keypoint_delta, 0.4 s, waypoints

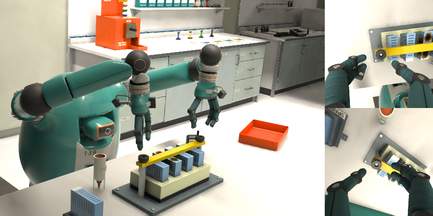R -25 478 1206, 11 99 0, 12 -1 99, 56, tips 0 -37 145, 12 36 147, -12 36 147. L 173 479 1407, -2 100 -5, -80 -5 -60, 57, tips 0 38 146, 12 -36 147, -12 -36 147. Base. Camera 676, 2 30 95, 100 -7 0

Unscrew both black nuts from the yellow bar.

R521503497466501497478502504t500500500i500500500m500500500 L495501488504505507509497516t500500500i500500500m500500500 B500500500
